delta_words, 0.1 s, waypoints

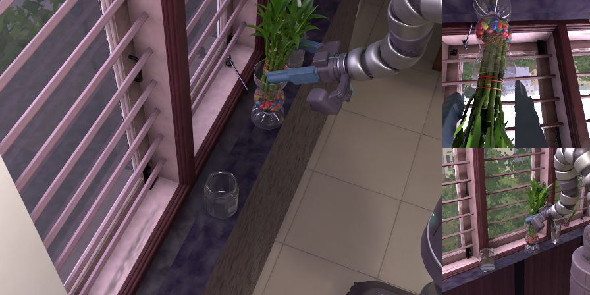R 132 1207 1130, -84 46 28, -28 7 -96, 108. Camera 1433, 0 80 60, 100 0 0

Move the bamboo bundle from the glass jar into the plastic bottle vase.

R right 40 near 10 tipnear 4 tipright 7 close 1
